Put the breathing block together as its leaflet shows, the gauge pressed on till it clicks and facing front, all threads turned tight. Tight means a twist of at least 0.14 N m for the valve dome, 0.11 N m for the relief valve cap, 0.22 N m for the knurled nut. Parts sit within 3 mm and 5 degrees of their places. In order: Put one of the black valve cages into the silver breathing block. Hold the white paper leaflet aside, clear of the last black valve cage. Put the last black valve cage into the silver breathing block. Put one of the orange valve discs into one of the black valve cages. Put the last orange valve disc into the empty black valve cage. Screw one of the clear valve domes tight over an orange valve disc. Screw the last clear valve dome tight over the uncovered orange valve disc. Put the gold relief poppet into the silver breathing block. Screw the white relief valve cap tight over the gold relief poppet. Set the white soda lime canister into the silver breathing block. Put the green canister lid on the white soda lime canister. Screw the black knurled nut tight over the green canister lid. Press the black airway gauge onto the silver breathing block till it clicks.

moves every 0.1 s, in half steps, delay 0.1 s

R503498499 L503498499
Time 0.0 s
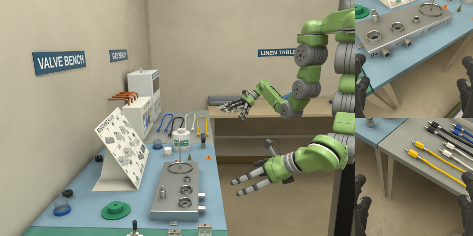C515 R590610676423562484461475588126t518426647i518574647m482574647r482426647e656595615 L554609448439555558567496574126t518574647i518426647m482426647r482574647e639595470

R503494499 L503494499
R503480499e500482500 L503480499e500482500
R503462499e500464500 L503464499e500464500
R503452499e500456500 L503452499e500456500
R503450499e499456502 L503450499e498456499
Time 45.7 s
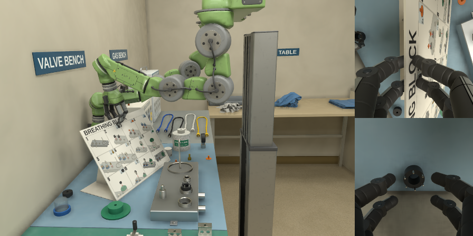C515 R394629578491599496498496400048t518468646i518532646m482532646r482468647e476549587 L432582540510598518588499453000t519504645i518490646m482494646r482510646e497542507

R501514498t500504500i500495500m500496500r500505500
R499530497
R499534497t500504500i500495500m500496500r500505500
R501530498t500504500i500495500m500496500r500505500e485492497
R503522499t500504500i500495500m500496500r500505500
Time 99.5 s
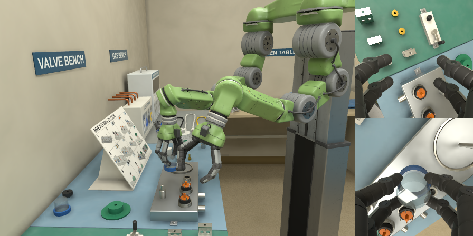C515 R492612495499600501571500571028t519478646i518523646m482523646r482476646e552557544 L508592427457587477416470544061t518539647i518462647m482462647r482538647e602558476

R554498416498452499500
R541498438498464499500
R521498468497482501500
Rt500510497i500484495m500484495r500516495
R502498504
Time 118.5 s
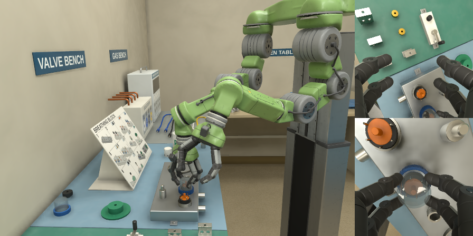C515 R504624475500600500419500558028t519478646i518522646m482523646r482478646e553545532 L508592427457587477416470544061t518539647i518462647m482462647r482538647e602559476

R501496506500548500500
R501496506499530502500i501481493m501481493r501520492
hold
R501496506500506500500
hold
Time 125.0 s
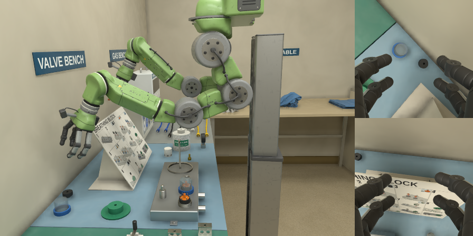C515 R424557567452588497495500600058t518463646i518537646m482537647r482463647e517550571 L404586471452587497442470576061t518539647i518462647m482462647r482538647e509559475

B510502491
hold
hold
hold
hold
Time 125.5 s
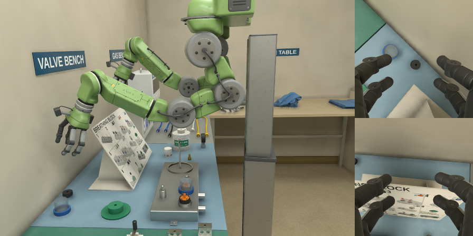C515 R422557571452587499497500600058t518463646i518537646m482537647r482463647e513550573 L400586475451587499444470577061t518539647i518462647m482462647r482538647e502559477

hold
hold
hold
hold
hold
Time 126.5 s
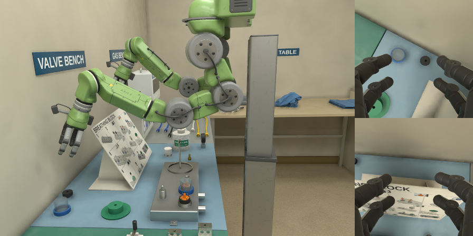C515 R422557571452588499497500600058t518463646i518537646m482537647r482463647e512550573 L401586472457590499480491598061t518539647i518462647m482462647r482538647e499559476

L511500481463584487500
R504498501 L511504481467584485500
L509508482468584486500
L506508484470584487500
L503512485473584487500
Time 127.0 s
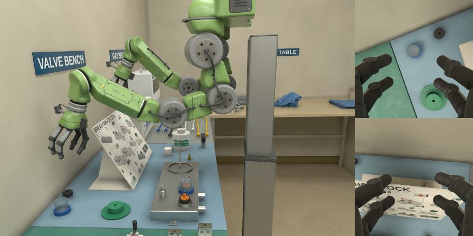C515 R422557571452588499497500600058t518463646i518537646m482537647r482463647e512550573 L403588467467595499550518585061t518539647i518462647m482462647r482538647e494559475

L500518486476586486500
L499524487476588486500
L494532491477588487500
L490542493482588488500
L485552497484588487500
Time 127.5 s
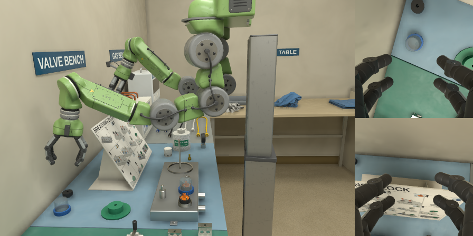C515 R422557571452588499497500600058t518463646i518537646m482537647r482463647e512550573 L401595464480598499597520516061t518539647i518462647m482462647r482538647e487560473

L480562501484590487500
L478566504487590487500
L476566503491590489500
L477566502493590488500
L480564501495586489500
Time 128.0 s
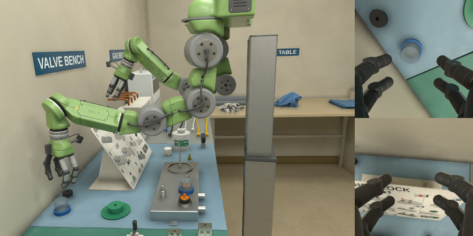C515 R422557571452588499497500600058t518463646i518537646m482537647r482463647e512550573 L395613464493600500576506436061t518539647i518462647m482462647r482538647e477563472

L484550502496572492500
L489538502499554494500
L496518502499530497500
L502504501
hold
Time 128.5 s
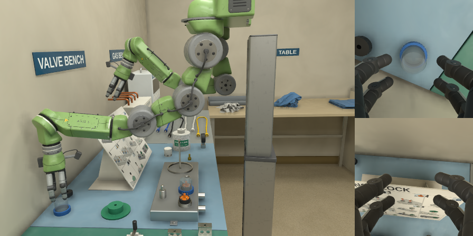C515 R422557571452588499497500600058t518463646i518537646m482537647r482463647e513550573 L392624464500600500536500407061t518539647i518462647m482462647r482538647e469564472

hold
L502516501t500497500i500503500m500503500r500497500
L499534502t500495500i500505500m500505500r500495500
L501538503t500495500i500505500m500505500r500495500
L502532501t500494500i500505500m500505500r500495500
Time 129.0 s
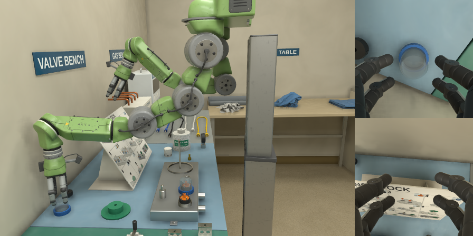C515 R422557571452588499497500600058t518463646i518537646m482537647r482463647e512550573 L392629464500600500536500407054t518535647i518465647m482465647r482535647e469565472

L504524501t500494500i500505500m500505500r500495500
L503514499t500494500i500506500m500505500r500495500
L503506502t500494500i500506500m500505500r500495500
Lt500494500i500506500m500505500r500495500
L502498501t500494500i500506500m500505500r500495500
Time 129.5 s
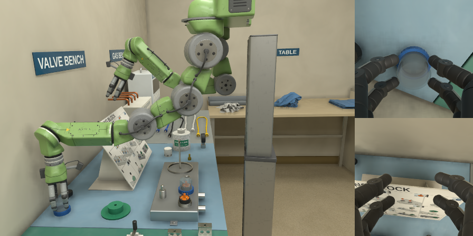C515 R422557571452588499497500600058t518463646i518537646m482537647r482463647e513550573 L392634464500600500536500407037t518526647i518473647m482472647r482528647e469567472

Lt500494500i500506500m500505500r500495500
Lt500499499i500501499m500501500r500495500
Lr500495500
Lt500496499i500504499m500503500r500498500
Lt500490498i500512497m500511497r500492497
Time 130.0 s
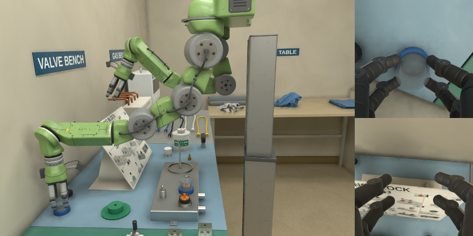C515 R422557571452588499497500600058t518463646i518537646m482537647r482463647e512550573 L392634464500600500536500407033t518524647i518474647m482473647r482523647e469567472

L503492502t500487496i500518495m500517495r500486495
L502486501m500517495
L502478501t500488496i500517495
L504474501m500517495r500486495
L504474501t500488496i500517494
L502476501t499487496i500518494r500485495
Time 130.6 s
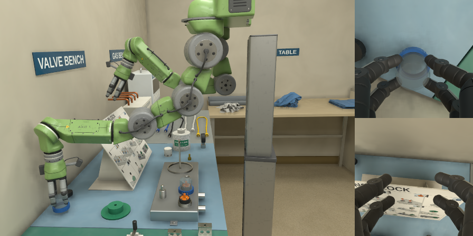C515 R422557571452588499497500600058t518463646i518537646m482537647r482463647e512550573 L392631464500600500536500407029t519522647i518476647m482475647r482522646e469566472

L502486501m500518494
L502494501
Li500519494r500484495
Lm500519494
L504496501500498500500t500486495r500483494
L512490503500482500500t500485495i500520493
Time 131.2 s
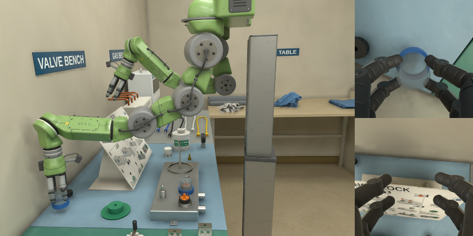C515 R422557571452588499497500600058t518463646i518537646m482537647r482463647e512550573 L392628464500600500536500407029t519522647i518477647m482475646r482522646e469565472

L521484509500460500500m500520493
L529478514500440500500r500482493
L537472517500426500500i500521493m500521493r500481493
L538470518500418500500
L538470518500416500500
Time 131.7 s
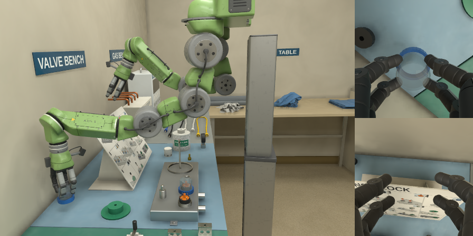C515 R422557571452588499497500600058t518463646i518537646m482537647r482463647e512550573 L397623466500600500571500430028t519521647i518477647m482476646r482522646e475565473

L538470518500416500500
L538470518501416498500
L537472517501416498500
L538472515500418500500
L538470518500418500500
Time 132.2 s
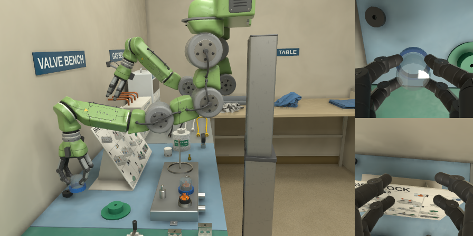C515 R422557571452588499497500600058t518463646i518537646m482537647r482463647e512550573 L407615471500600500600500502028t519521647i518477647m482476646r482522646e484562476

L538470518501416498500
L539472517501416498500
L538472515500420500500
L532476514500434500500
L522482510501450498500
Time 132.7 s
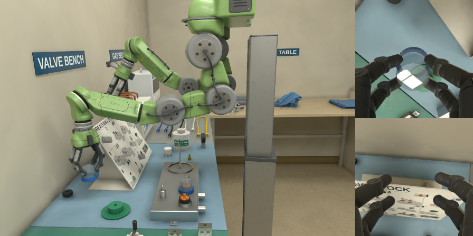C515 R422557571452588499497500600058t518463646i518537646m482537647r482463647e512550573 L417608476500600499570501572028t519521647i518477647m482476646r482522646e494556477

L513490506501472498500
hold
hold
L501500498500500500500t499485495i501521493m501521493r501481493
Li501521493m501521493r501481493
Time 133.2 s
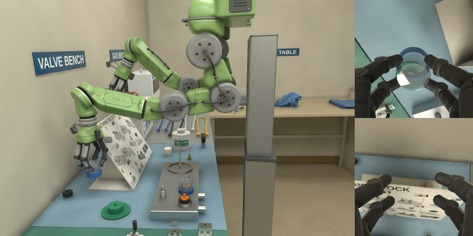C515 R422557571452588499497500600058t518463646i518537646m482537647r482463647e512550573 L420605477500600500551500586028t519521647i518477647m482476646r482522646e496553478

Li501521493m501521493r501481493 B494501500
Li501521493m501521493r501481493 B483502500
L507496500i501521493m501521493r501481493 B472504501
Li501521493m501521493r501481493 B461506502
Li501521493m501521493r501481493 B452508502
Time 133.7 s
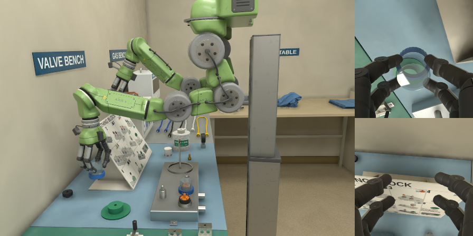C515 R426558569452588498497500600058t518463646i518537646m482537647r482463647e519550570 L425606475501600499551500586028t519521647i518477647m482476646r482522646e503553475

Li502521493m502521493r502481493 B444508501
Li502521493m502521493r502481493 B439509501
Li502521493m502521493r502481493 B437509502
Lt498485495i502521493m502521493r502481493 B437510502
Li502521493m502521493r502481493 B438509502
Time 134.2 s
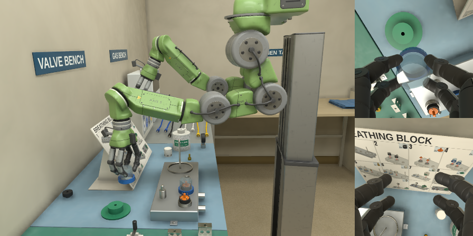C515 R457557556452587498496500600058t518463646i518537646m482537647r482463647e547550559 L456605462500600500550500586028t519521647i518477647m482476646r482522646e532553463

Li502521493m502521493r502481493 B442509502
Li502521493m502521493r502481493 B446508502
Li502521493m502521493r502481493 B454507501
Li502521493m502521493r502481493 B464505501
Li502521493m502521493r502481493 B475504501
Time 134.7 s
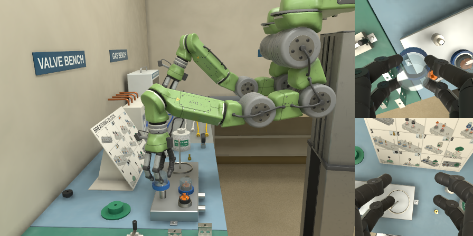C515 R486556543451587498496500600058t518463646i518537646m482537647r482463647e575550547 L485605450500600500550500587028t519521647i518477647m482476646r482522646e561553451

Li502521493m502521493r502481493 B486502500
Li502521493m502521493r502481493
Li502521493m502521493r502481493
Li502521493m502521493r502481493
Li502521493m502521493r502481493
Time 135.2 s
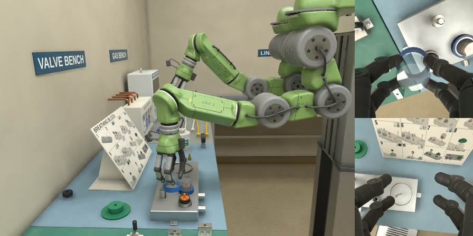C515 R492557541452588498496500600058t518463646i518537646m482537647r482463647e582550544 L491605447500600500550500587028t519521647i518477647m482476646r482522646e568553449

Li502521493m502521493r502481493
Li502521493m502521493r502481493
Li502521493m502521493r502481493
Li502521493m502521493r502481493
Li502521493m502521493r502481493
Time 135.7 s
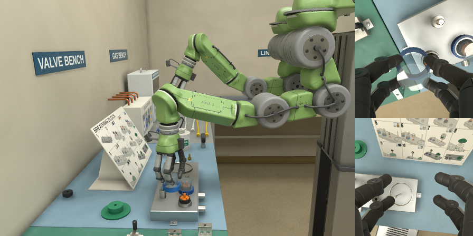C515 R492557541452587498496500600058t518463646i518537646m482537647r482463647e582550544 L492605447500600500550500587028t519521647i518477647m482476646r482522646e568553449

Li502521493m502521493r502481493
L505500503500492500500i502521493m502521493r502481493
Re500498500 L516504506500474500500i502521493m502521493r502481493e509514501
L522508510500454500500i502521493m502521493r502481493
L528514516500434500500i502521493m502521493r502481493
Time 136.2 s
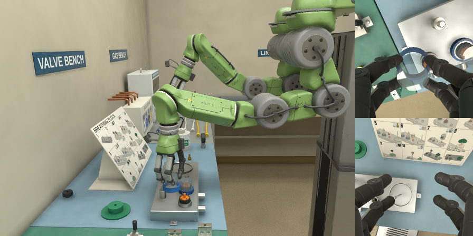C515 R491557541452588498496500600058t518463646i518537646m482537647r482463647e582550544 L492606448500600500542500591028t519521647i518477647m482476646r482522646e569554449

L531516518500422500500i502521493m502521493r502481493
L533518519500420500500i502521493m502521493r502481493
L528516519500426500500i502521492m502521492r502481493
L524514514500440500500i502521492m502521492r502481493
L518508509500460500500i502521493m502521493r502481493
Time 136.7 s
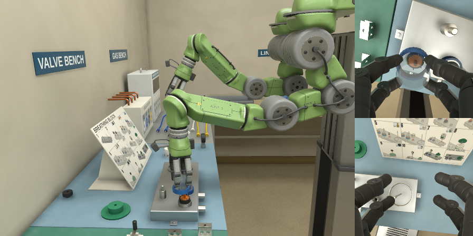C515 R492557541452588498496500600058t518463646i518537646m482537647r482463647e582550544 L500611453500600500475500597028t519521647i518477647m482476646r482522646e576556450

L509502504500482500500i502520493m502521493r502481493
Li502520493m502521493r502481493
Li502520493m502521493r502481493
L502498501500500500500i502521493m502521493r502481493
Li502521493m502521493r502481493
L503498499i502520493m502521493r502481493
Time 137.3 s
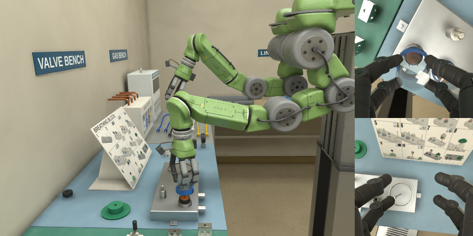C515 R492557541452588498496500600058t518463646i518537646m482537647r482463647e582550544 L502612454500600500457500590028t519521647i518477647m482476646r482522646e578557450

Li502520493m502521493r502481493
Li502521493m502521493r502481493
L503500499i502521493m502521493r502481493
Li502521493m502521493r502481493
Li502521493m502521493r502481493
L503498499i502521493m502521493r502481493
Li502521493m502521493r502481493
Li502521493m502521493r502481493
L503502499i502521493m502521493r502481493
L502508501i502521493m502521493r502481493
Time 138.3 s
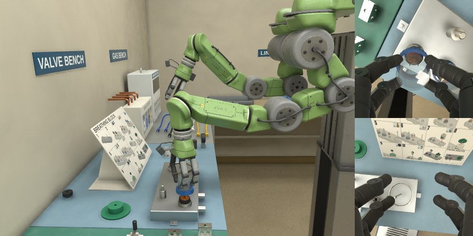C515 R492557541452588498496500600058t518463646i518537646m482537647r482463647e582550544 L502612453500600500457500590028t519521647i518477647m482476646r482522646e578557450

L500514500i502521493m502521493r502481493
L502518501i502521493m502521493r502481493
L503520499i502521493m502521493r502481493
L503522499i502521493m502521493r502481493
L502526501i502521493m502521493r502481493
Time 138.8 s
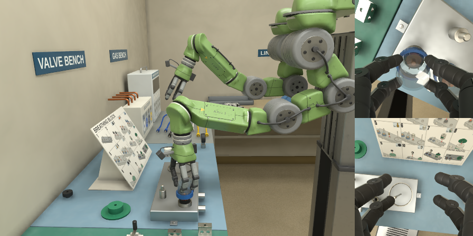C515 R492557541452588498496500600058t518463646i518537646m482537647r482463647e582550544 L502616453501600500457500591028t519521647i518477647m482476646r482522646e578559450

L502526501i502521493m502521493r502481493
L502522501i503521493m502521493r502481493
L503514499i503521493m502521493r502481493
L503506499i503521492m503521492r503481493
Li503520492m503521492r503481493e503524499
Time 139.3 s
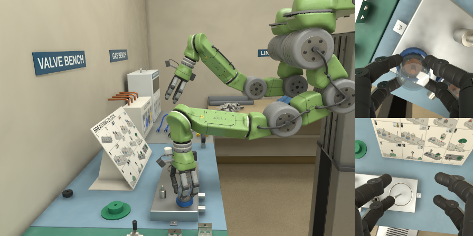C515 R492557541452588498496500600058t518463646i518537646m482537647r482463647e582550544 L502623454501600500457500591028t519521647i518477647m482476646r482522646e578561450

L501500498i503520493m503521493r503481493
Li503520493m503521493r503481493
L501500498500502500500i503520493m503521493r503481493
L501500498499526502500i503520493m503521493r503481493
L501500498499554502500i503520493m503521493r503481493
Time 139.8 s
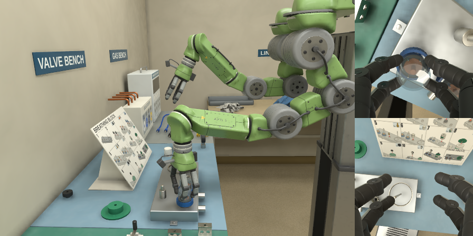C515 R492557541452588498496500600058t518463646i518537646m482537647r482463647e582550544 L502623454500600500458500591028t519521647i518478647m482476646r482522646e579563450

L501500498500580500500i503520493m503521493r503481493
L503500499500602500500i503520493m503521493r503481493
L503500499498610499500i503520493m503521493r503481493
L502500501498612499500i503520493m503521493r503481493
L503500499500612500500i503520493m503521493r503481493
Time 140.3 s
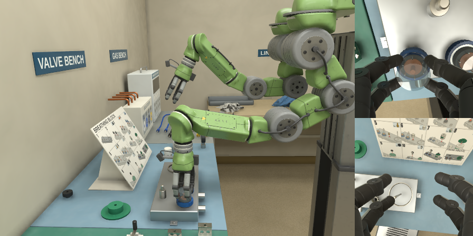C515 R492557541452588498496500600058t518463646i518537646m482537647r482463647e582550544 L502623454500600500533500594028t519521647i518478647m482476646r482522646e579565450

L503500499500612500500i503520493m503521493r503481493
L503500499497612501500i503520493m503521493r503481493
L503500499497610501500i503520493m503521493r503481493
L503500499500610500500i503520493m503521493r503481493
L504500498500612500500i503520493m503521493r503481493
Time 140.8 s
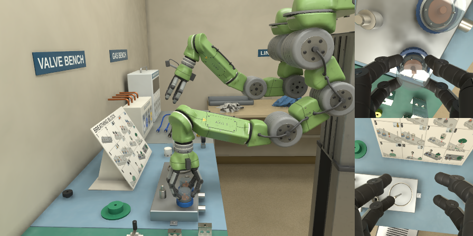C515 R492557541452588498496500600058t518463646i518537646m482537647r482463647e582550544 L502623454499600499599501517028t519521647i518477647m482476646r482522646e579569450

L504500498499612502500i503520493m503521493r503481493
L504500498497612501500i503520493m503521493r503481493
L504500498497610501500i503520493m503521492r503481493
L504500498498612499500i503521493m503521492r503481493
L502500497500610500500i503521493m503521492r503481493
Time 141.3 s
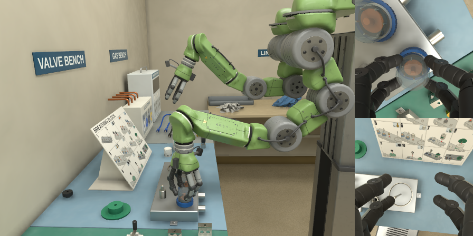C515 R492557541452588498496500600058t518463646i518537646m482537647r482463647e582550544 L502623454499600500564501423028t519521647i518477647m482475646r482522646e579573450

L502500497499610502500i503521493m503522492r503481493
L504500498499610502500i503521492m503521492r503481493
L501500498497612501500i503521493m503522492r503481493
L501500498497612501500i503521493m503522493r503481493
L501500498500610500500i503521493m503522492r503481493
